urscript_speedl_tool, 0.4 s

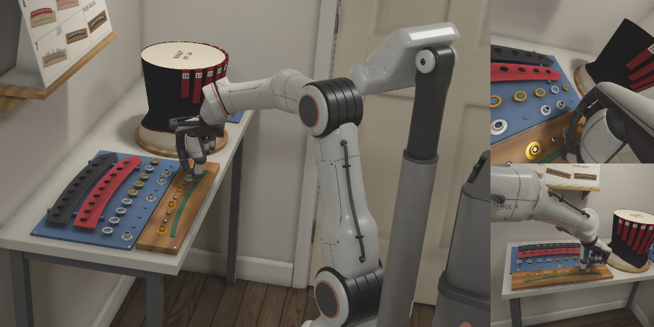R -89 933 1784, 0 100 0, -41 0 91, 2, tips 25 50 155, 26 82 157, 9 64 89, -15 61 79, -31 60 72. Base. Camera 955, 3 45 89, 100 -6 0

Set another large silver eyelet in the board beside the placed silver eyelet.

speedl(in_tool([0.086, 0.113, -0.010, 0.00, 0.01, 0.32]), a=5)
rq_move(245)
set_thumb([-0.002, -0.004, 0.000])
set_index([-0.003, 0.007, 0.000])
set_middle([-0.003, -0.004, 0.036])
set_ring([0.001, -0.010, 0.029])
set_little([0.000, -0.007, 0.020])
set_base([0.000, 0.000, 0.000])
